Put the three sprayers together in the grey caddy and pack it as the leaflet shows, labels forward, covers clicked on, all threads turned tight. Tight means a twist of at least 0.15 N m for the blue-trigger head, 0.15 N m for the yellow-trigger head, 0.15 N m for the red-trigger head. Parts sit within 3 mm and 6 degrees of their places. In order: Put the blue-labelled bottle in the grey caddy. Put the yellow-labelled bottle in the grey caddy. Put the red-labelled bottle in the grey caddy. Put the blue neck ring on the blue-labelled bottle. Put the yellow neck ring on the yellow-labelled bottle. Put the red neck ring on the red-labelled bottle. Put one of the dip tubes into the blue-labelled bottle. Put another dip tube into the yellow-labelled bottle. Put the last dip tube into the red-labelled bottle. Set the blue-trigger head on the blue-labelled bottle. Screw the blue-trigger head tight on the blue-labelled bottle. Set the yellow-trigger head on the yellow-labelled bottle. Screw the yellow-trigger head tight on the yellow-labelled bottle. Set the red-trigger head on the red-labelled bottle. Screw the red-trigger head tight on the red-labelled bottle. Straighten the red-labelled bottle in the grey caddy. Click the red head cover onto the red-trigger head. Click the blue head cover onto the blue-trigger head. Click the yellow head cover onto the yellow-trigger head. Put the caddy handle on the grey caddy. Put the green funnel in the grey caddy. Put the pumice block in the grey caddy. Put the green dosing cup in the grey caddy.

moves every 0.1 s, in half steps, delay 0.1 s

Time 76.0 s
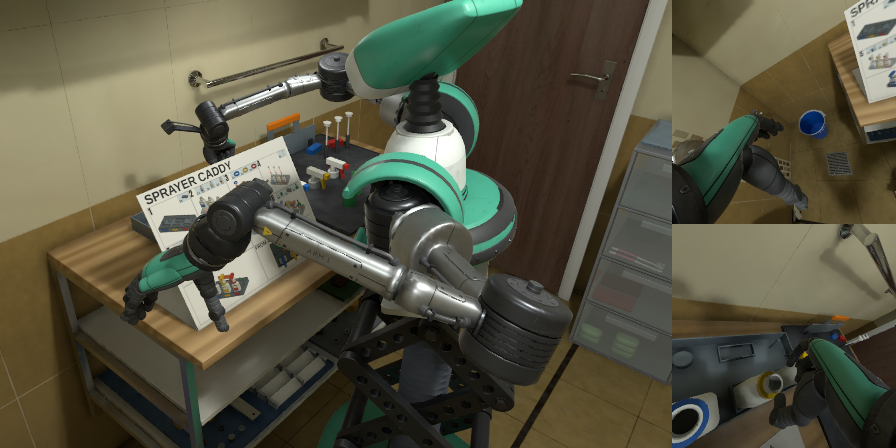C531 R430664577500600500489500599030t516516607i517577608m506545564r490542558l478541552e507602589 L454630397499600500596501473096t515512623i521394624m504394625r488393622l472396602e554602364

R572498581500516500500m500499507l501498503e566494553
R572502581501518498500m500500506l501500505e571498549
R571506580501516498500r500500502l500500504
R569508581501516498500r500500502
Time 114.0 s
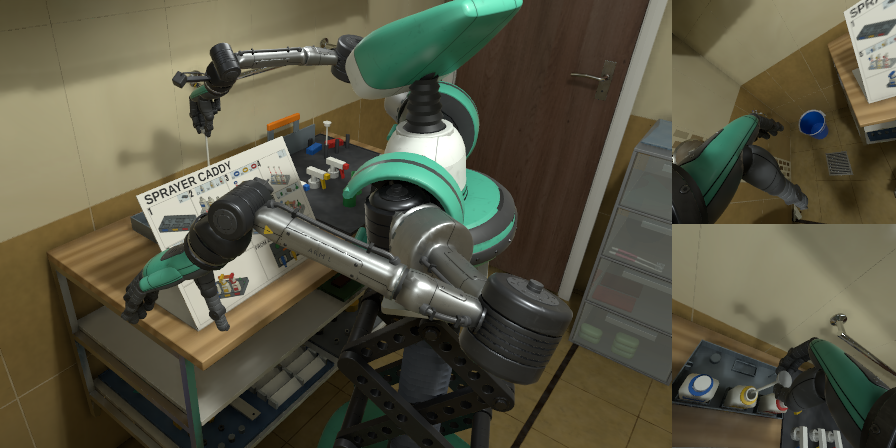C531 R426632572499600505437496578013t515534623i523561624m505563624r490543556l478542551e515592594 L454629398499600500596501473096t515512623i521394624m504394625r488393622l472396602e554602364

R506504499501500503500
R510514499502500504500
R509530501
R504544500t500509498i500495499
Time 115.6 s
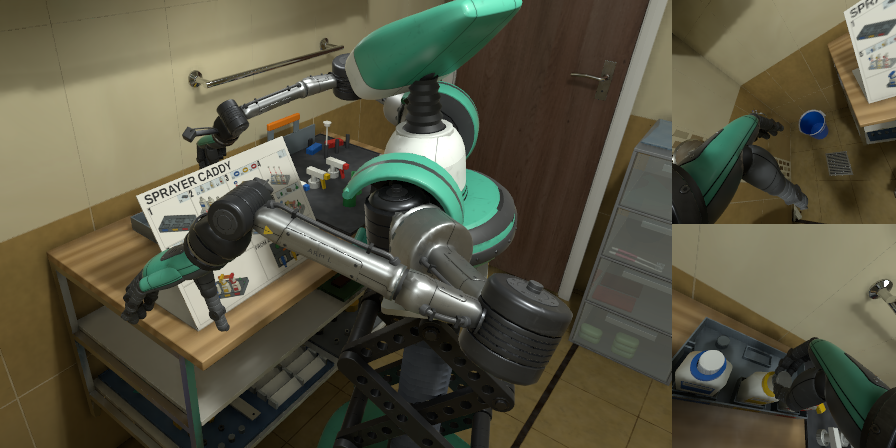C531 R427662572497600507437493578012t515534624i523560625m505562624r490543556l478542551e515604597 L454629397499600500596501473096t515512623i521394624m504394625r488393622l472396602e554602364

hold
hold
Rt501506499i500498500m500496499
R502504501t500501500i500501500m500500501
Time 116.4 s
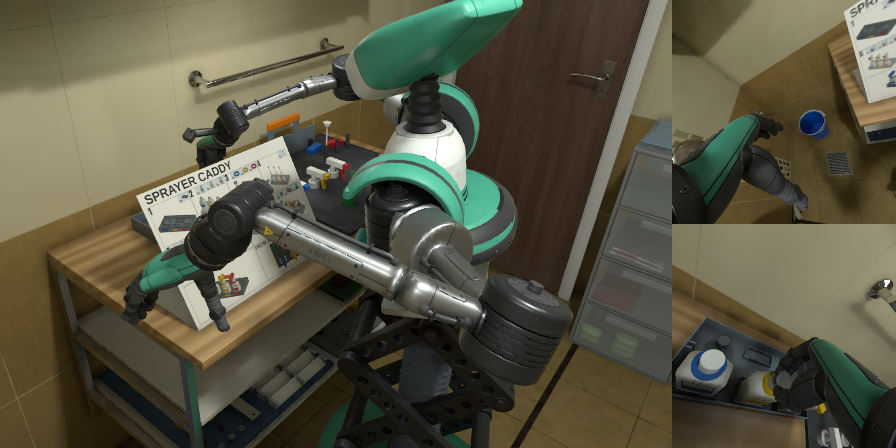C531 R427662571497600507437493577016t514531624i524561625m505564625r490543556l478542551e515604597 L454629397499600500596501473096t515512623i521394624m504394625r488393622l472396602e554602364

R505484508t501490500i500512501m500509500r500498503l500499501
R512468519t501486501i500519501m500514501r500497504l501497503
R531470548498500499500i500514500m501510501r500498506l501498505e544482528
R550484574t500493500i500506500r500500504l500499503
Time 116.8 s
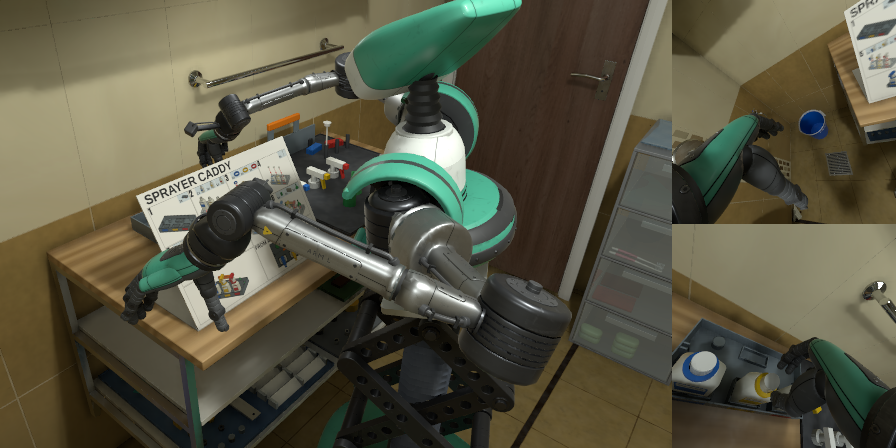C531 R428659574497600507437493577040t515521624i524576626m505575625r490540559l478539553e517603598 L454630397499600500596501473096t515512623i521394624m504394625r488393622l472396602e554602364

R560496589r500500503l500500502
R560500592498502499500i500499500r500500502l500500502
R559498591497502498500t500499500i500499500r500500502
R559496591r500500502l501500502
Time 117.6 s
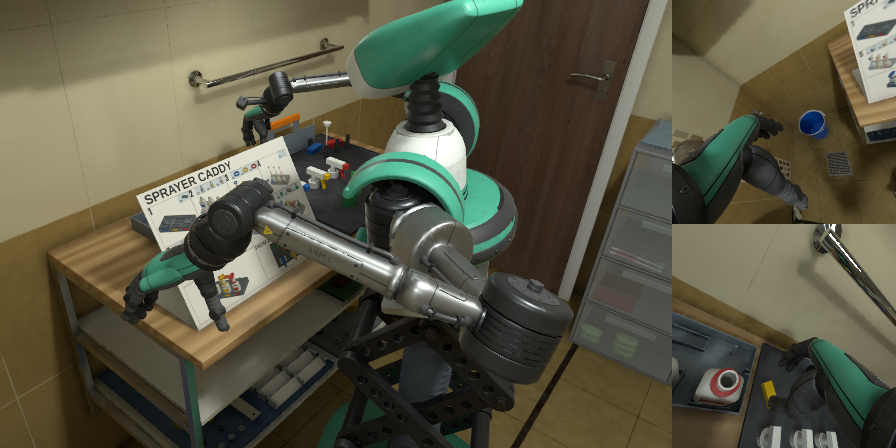C531 R453657612498600504438496578047t515516624i524578626m506578626r490540566l479539559e551606612 L454629397499600500596501473096t515512623i521394624m504394625r488393622l472396602e555602364

R560498589498500499500
R559498591
R559498591498502499500
R560498589
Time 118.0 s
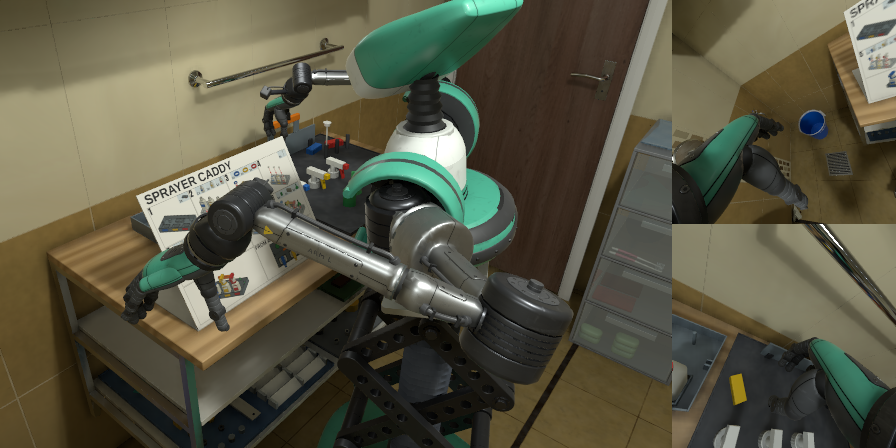C531 R465657631499600503438497578047t515516624i524578626m506578626r490540566l479539559e566610612 L454629397499600500596501473096t515512623i521394624m504394625r488393622l472396602e555602364

R560498589498500499500
R560498589e540514492
R560498589498500499500e534514491
R557498590e527512491
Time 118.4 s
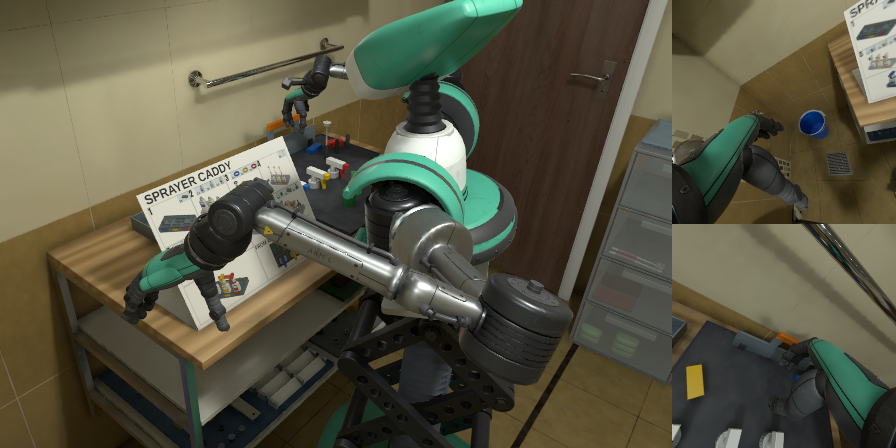C531 R477657650500600502438498578047t515516624i524578626m506578626r490540566l479539559e576612611 L454630397499600500596501473096t515512623i521394624m504394625r488393622l472396602e554602364

R557496590e519506493
R560498589497502501500e510504495
R560498589e505502496
R557498585
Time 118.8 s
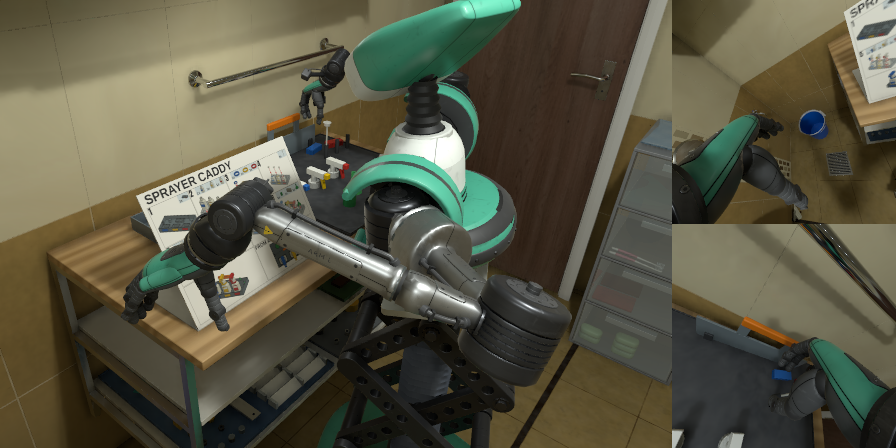C531 R490656669500600500438500579047t515516624i524578626m506578626r490540566l479539559e580614610 L454629397499600500596501473096t515512623i521394624m504394625r488393622l472396602e554603364

R545502571
R534508552
R518508528
R506510509
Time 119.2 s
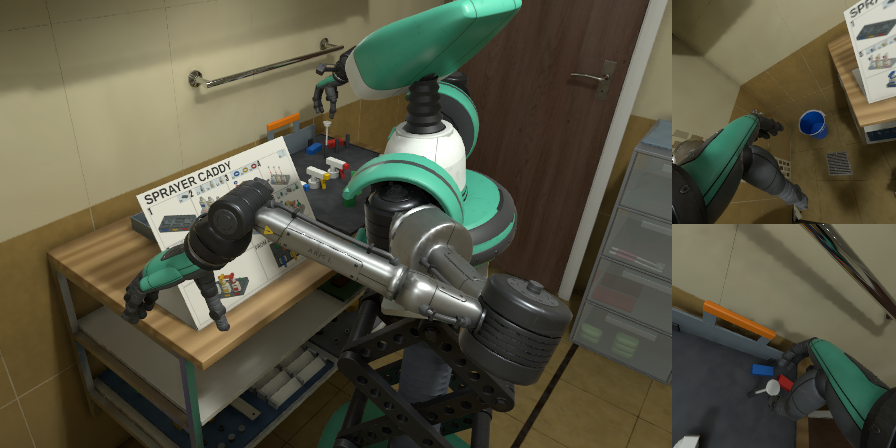C531 R498657683500600500438500579047t515516624i524578626m506578626r490540566l479539559e580613610 L454629398499600500596501473096t515512623i521394624m504394625r488393622l472396602e554602364

hold
R501504498
hold
R500500500498500499500
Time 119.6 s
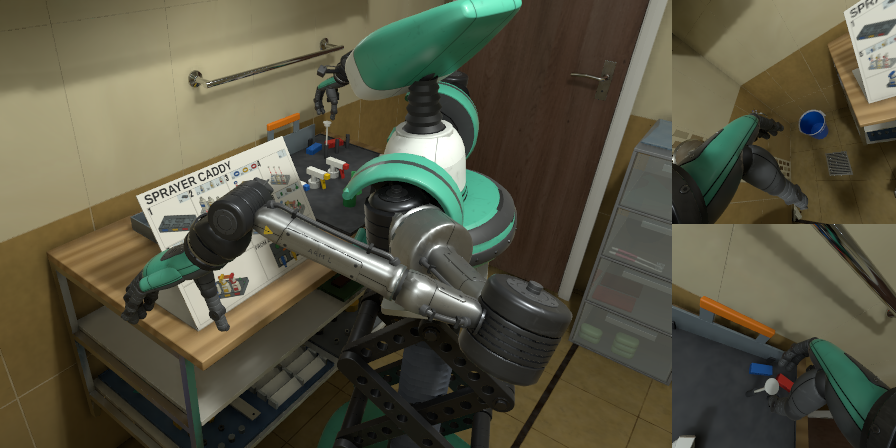C531 R499658683500600500439500579047t515516624i524578626m506578626r490540566l479539559e580613610 L454629397499600500596501473096t515512623i521394624m504394625r488393622l472396602e554602364

hold
R500498500500500500500
hold
R500500500t500503500i500497500m500497500
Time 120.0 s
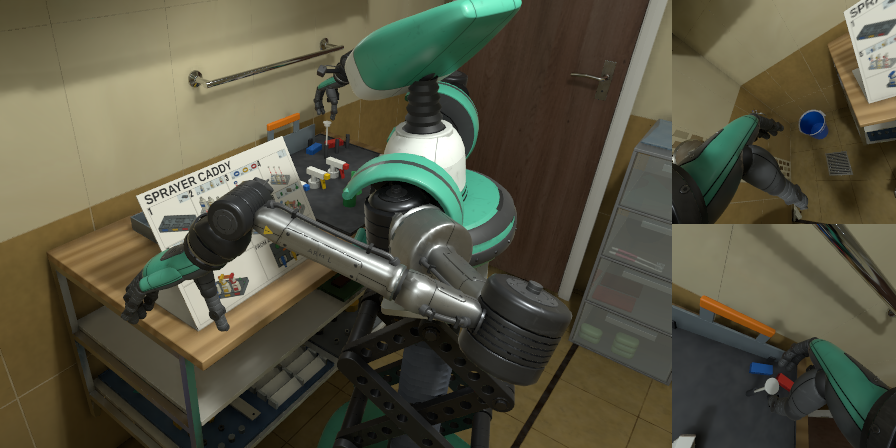C531 R499658683500600500439500579047t515516624i524578626m506578626r490540566l479539559e579613610 L454629398499600500596501473096t515512623i521394624m504394625r488393622l472396602e554602364

R501510498t500505500i500495500m500494500
R502520497t500505500i500495500
R502526497i500498500m500498500
R501528498502500501500t500508499i500496499m500497499r500500498l500500499
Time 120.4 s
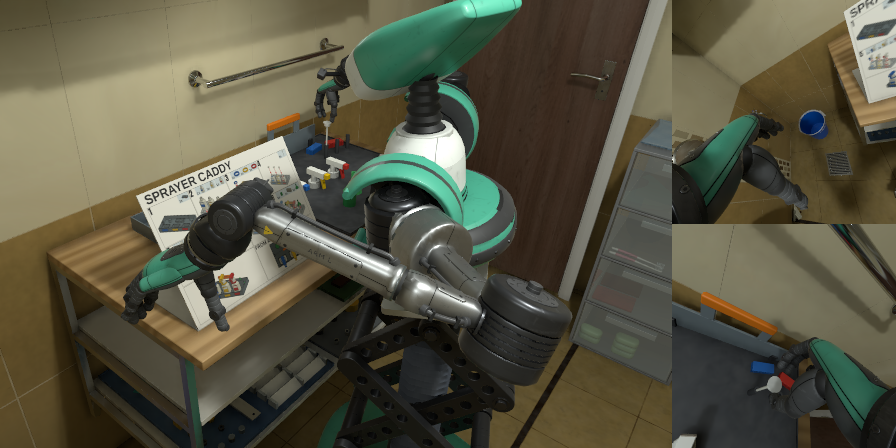C531 R499661683500600500439500579037t515520624i524573626m506572626r490540566l479539559e580613610 L454629397499600500596501473096t515512623i521394624m504394625r488393622l472396602e554602364

R501526498t500501500i500499500m500499500r500499500l500500501
R500520500m500500499r500500501l500500501
R500510500m500501500r500500501l500500501
hold
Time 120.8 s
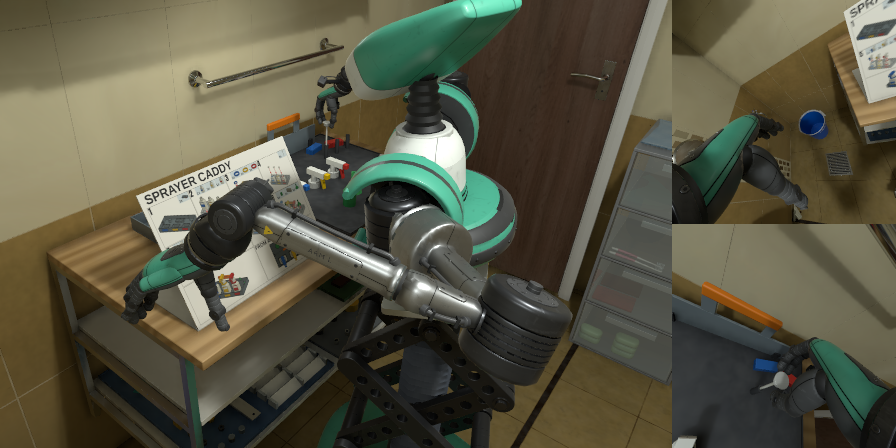C531 R499666683500600500439499579034t515523624i524572626m506571625r490540566l479539560e581614610 L454629397499600500596501473096t515512623i521394624m504394625r488393622l472396602e554602364

hold
hold
Rt500506500i500494500m500495500
Rt500512500i500488500m500489500
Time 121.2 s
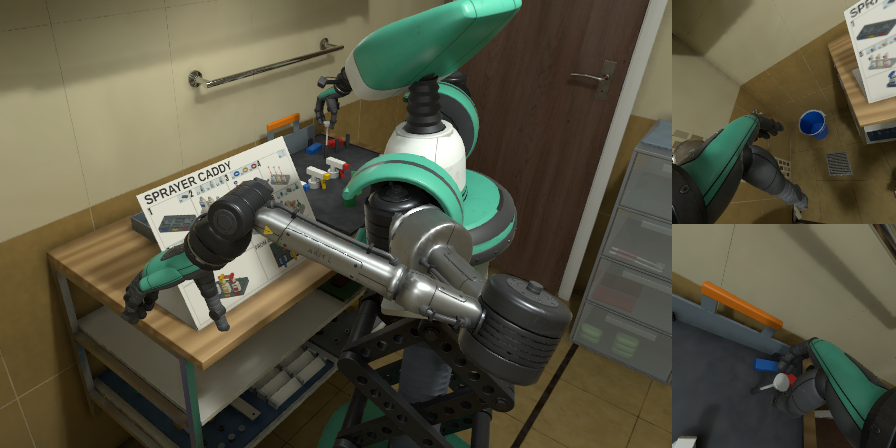C531 R499666682500600501439499579035t515522624i524572626m506572625r490540566l478539560e581614610 L454629397499600500596501473096t515512623i521394624m504394625r488393622l472396602e554602364

Rt500512500i500488500m500488500
Rt500504499i500498499m500499499
Rt501507498i499497499m500498499r500500498l500500498
Rt501512496i499495498m500496498r500500497l501500497
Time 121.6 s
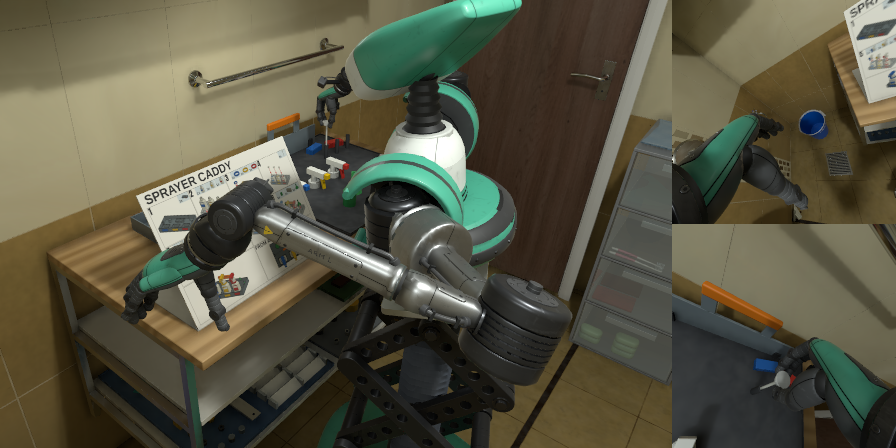C531 R499666683500600501439499579017t515531624i524563625m506563625r490540566l478539560e581614610 L454629397499600500596501473096t515512623i521394624m504394625r488393622l472396602e554602364

Rt501512496i499493498m500494498r500500497
Rt501512497i499492498m499494498r500500497l501501497
Rr500500497
Rt501511497r500500497l501500498
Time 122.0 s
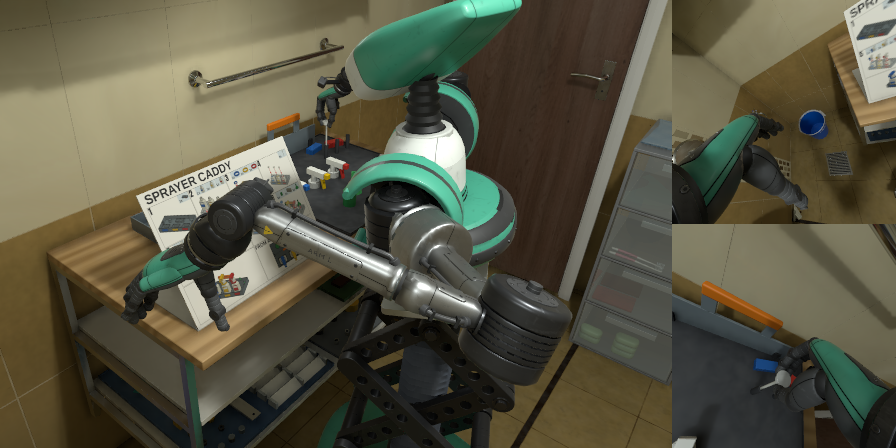C531 R499666683500600501439499579013t515534624i524561625m506562624r490540562l479540556e581614610 L454629398499600500596501473096t515512623i521394624m504394625r488393622l472396602e554602364

Rm500495498r500500497l500500498
hold
R500494500r500501497l500500498
R500484500
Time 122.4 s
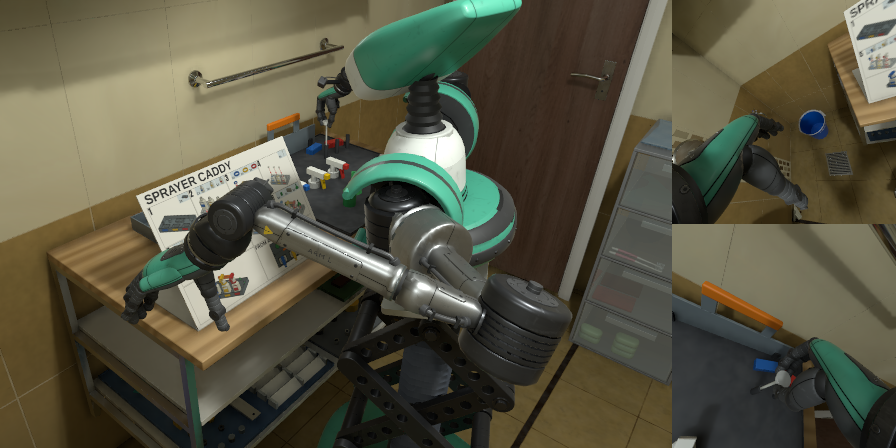C531 R499666683500600501439499579013t515534624i524561625m506561624r490540559l479540554e581614610 L454629397499600500596501473096t515512623i521394624m504394625r488393622l472396602e554602364

R498472499l500501498
R498462499
R500454500t500511496r500501499
R500450500
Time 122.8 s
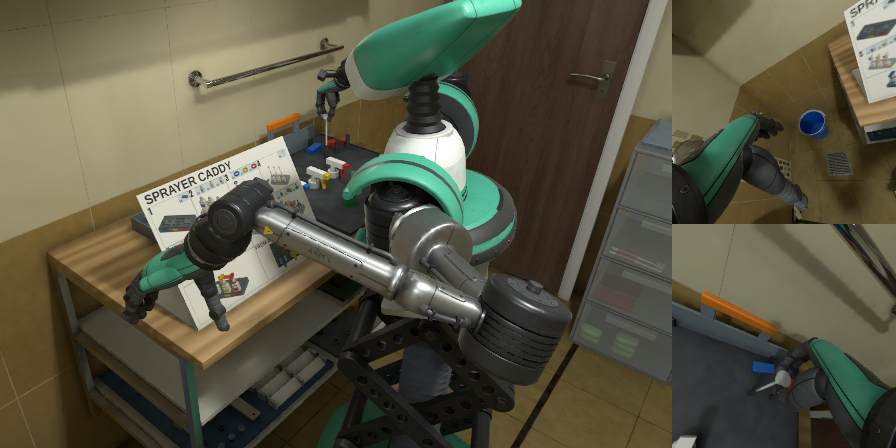C531 R499660682499600501439499579013t515534624i524561625m506561624r490541557l478541552e581614610 L454629398499600500596501473096t515512623i521394624m504394625r488393622l472396602e554602364

R500450500r499501499l500501499
R498452499
R498462499
R500476500
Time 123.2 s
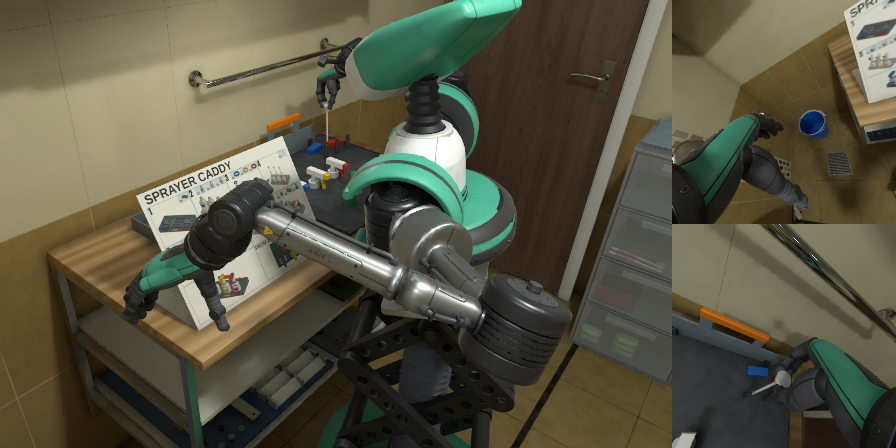C531 R499649682499600501439499579013t514534623i524561625m506562624r490542556l478542551e580613610 L454629397499600500596501473096t515512623i521394624m504394625r488393622l472396602e554602364

R502488501
hold
hold
hold
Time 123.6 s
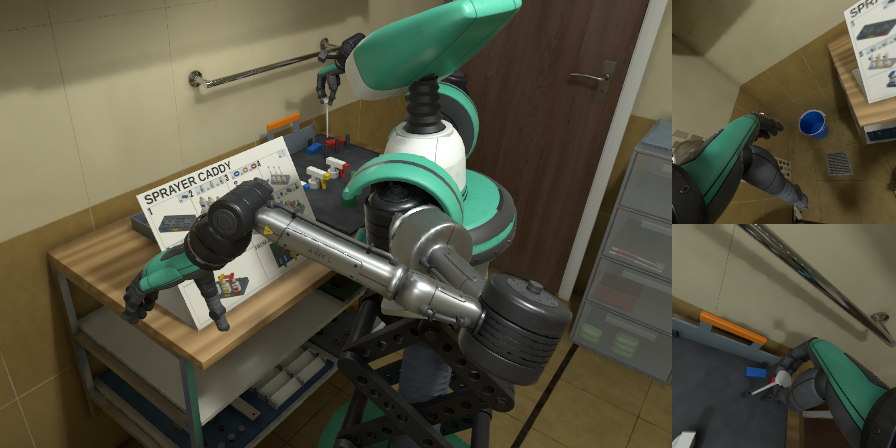C531 R499647682500600501439499579013t514534623i524561625m506562624r490542556l478542551e580612610 L454629398499600500596501473096t515512623i521394624m504394625r488393622l472396602e554602364

R483504482
R463506465
R442510445
R431512433
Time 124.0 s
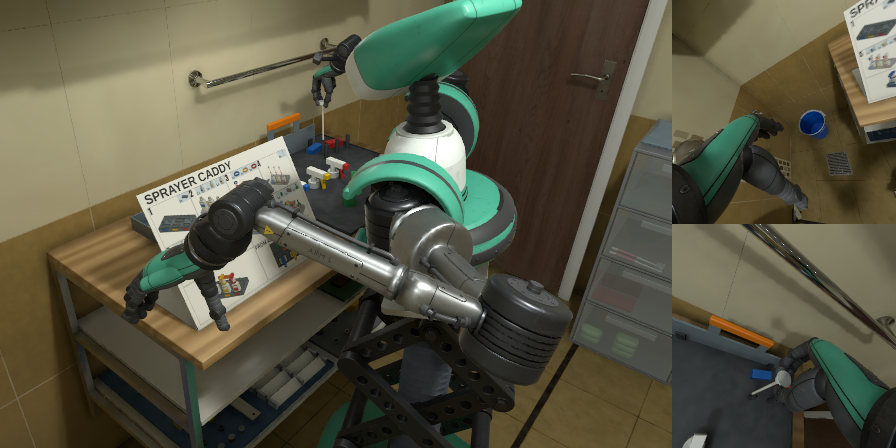C531 R494648678500600501439499579013t514534623i524561625m506562624r490542556l478542551e579612610 L454629398499600500596501473096t515512623i521394624m504394625r488393622l472396602e554602364

R426512426
R426510426
R426504423
R428500422
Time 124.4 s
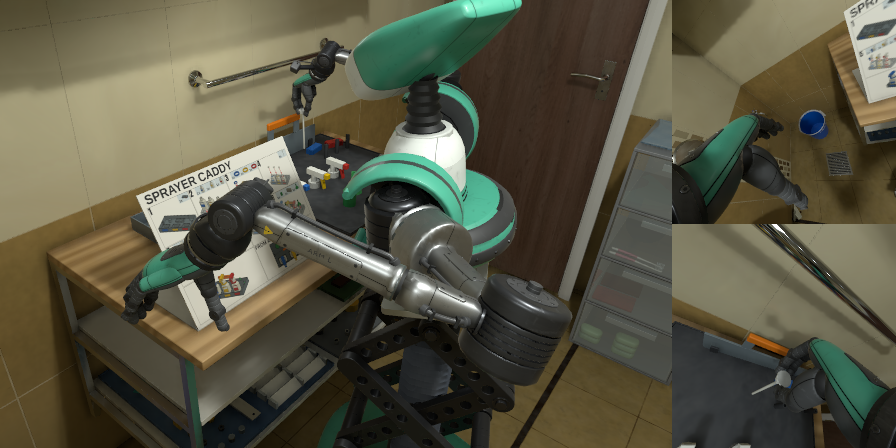C531 R479651662500600501439499579013t514534623i524561625m506562624r490542556l478542551e575611611 L454629397499600500596501473096t515512623i521394624m504394625r488393622l472396602e554602364

R431494419t502511497r500501500
R433488418500500500500e455482505 Le500500500
R435478419502500501500
R438470419
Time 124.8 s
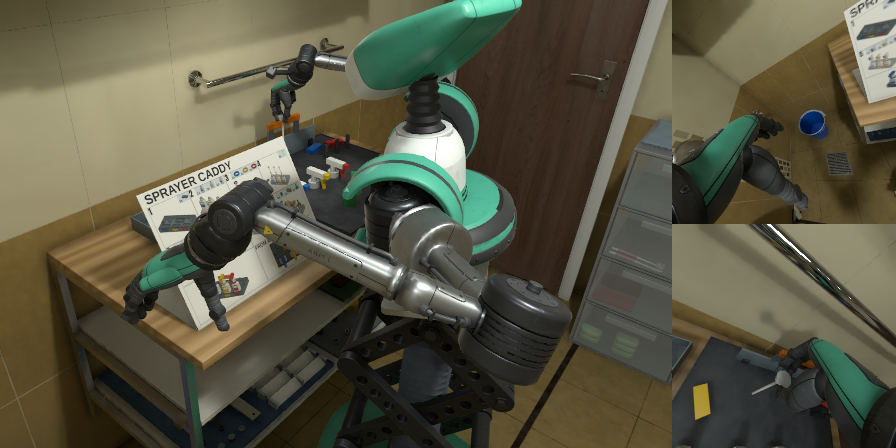C531 R464649645500600501439499579013t515534624i524561625m506561624r490543556l478542551e566609612 L454629398499600500596501473096t515512623i521394624m504394625r488393622l472396602e554602364

R443472415
R445470414502500501500
R451468413
R455466410502500501500e449476494
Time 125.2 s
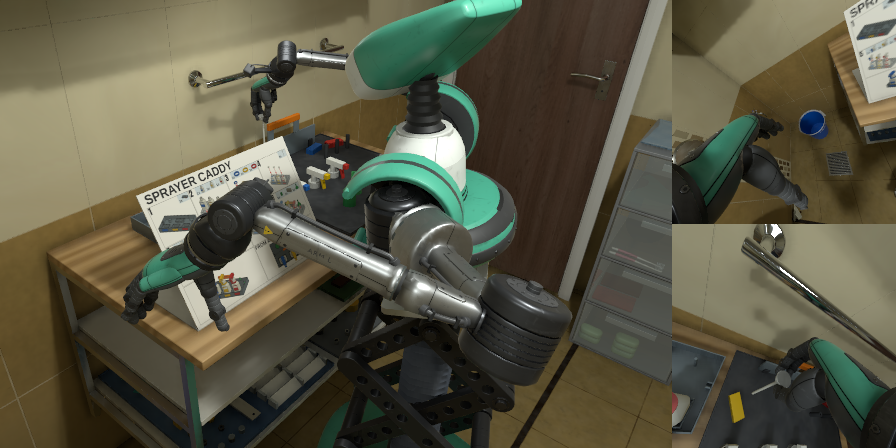C531 R452643627499600502439497579013t515534624i524561625m506561624r490543556l478542551e556605612 L454629398499600500596501473096t515512623i521394624m504394625r488393622l472396602e554602364

R461462407502500501500e453472489
R467460406503500502500e452470486
R472462405e455472486
R477464408502498501500
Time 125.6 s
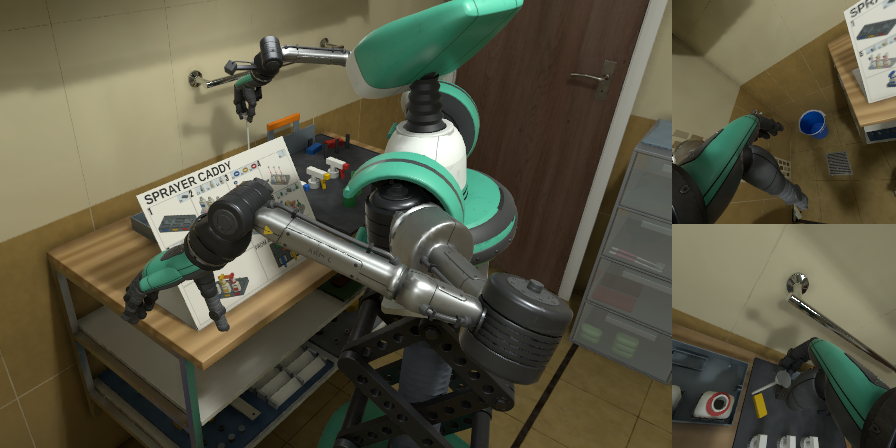C531 R445635607497600504439495579013t515534624i524561625m506561624r490543556l478542551e545600610 L454630397499600500596501473096t515512623i521394624m504394625r488393622l472396602e554602364

R481474425502498501500
R487490445502500501500
R495502471
R498508492
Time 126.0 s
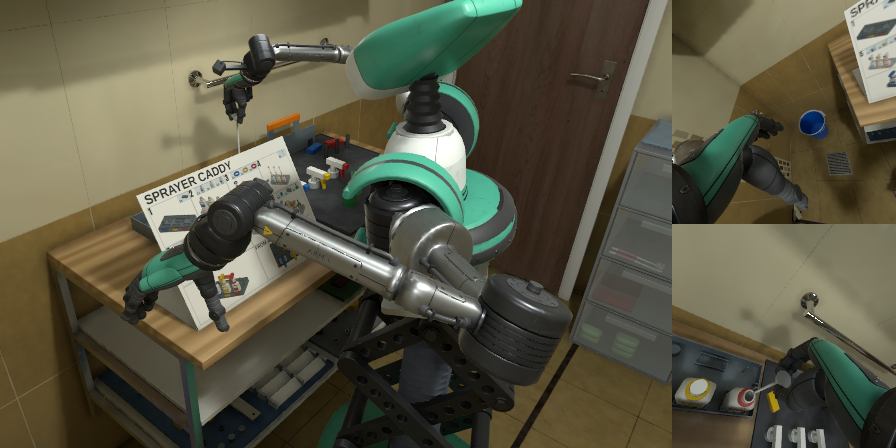C531 R441631593496600506439493579013t515534624i524561625m506561624r490543556l478542551e537596607 L454629397499600500596501473096t515512623i521394624m504394625r488393622l472396602e554602364

R500508500
Rt502510497m500494497
R500500500
hold
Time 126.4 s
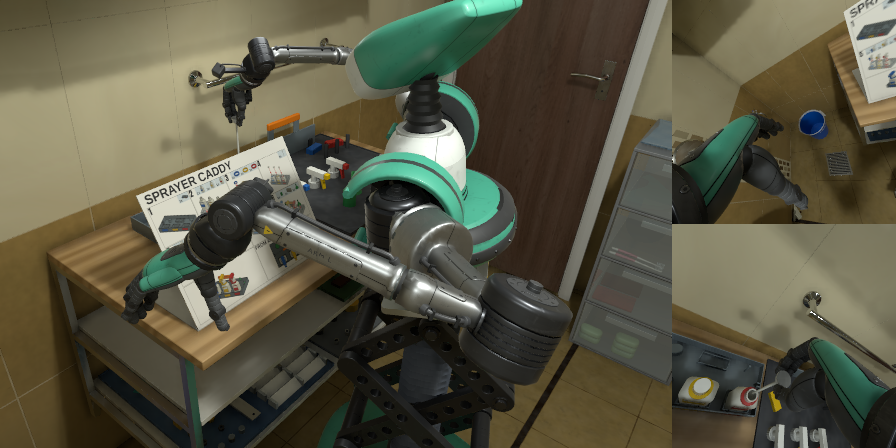C531 R441632593496600505439494579013t515533624i524561625m506561624r490543556l478542551e536596607 L454629398499600500596501473096t515512623i521394624m504394625r488393622l472396602e554602364

hold
R504508500502500501500
R507516500502500504500
R506530501
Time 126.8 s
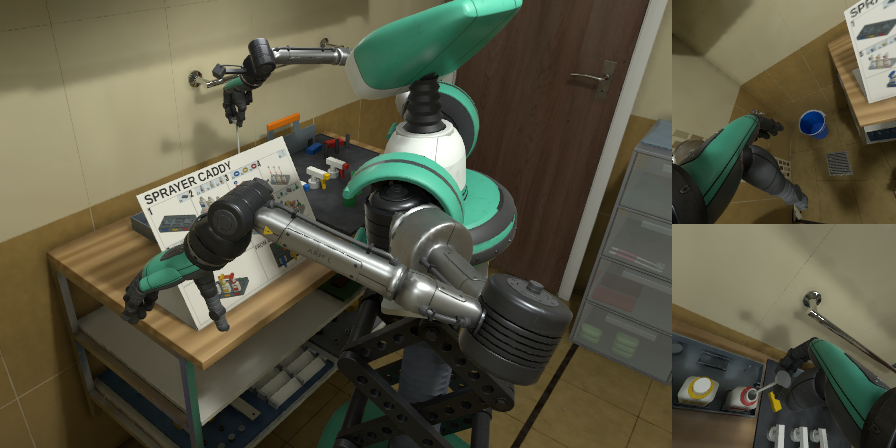C531 R442633593496600506439493579013t515533624i524561625m506561624r490543556l478542551e536596607 L454629397499600500596501473096t515512623i521394624m504394625r488393622l472396602e554602364

R503540502
R502548501
R500550500
R500548500t500510497m500495498e499508502
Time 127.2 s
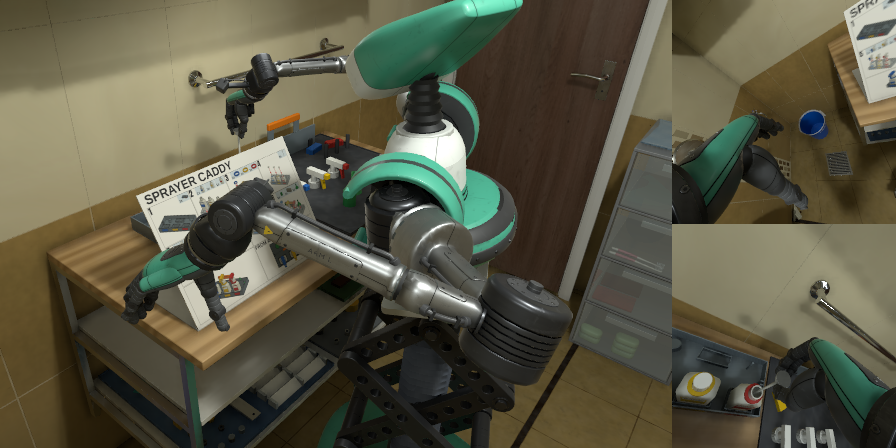C531 R442642593495600506439492579013t515533624i524561625m506561624r490543556l478542551e538599608 L454629397499600500596501473096t515512623i521394624m504394625r488393622l472396602e554602364

R500548500
R500546500
R500548500
R502548501
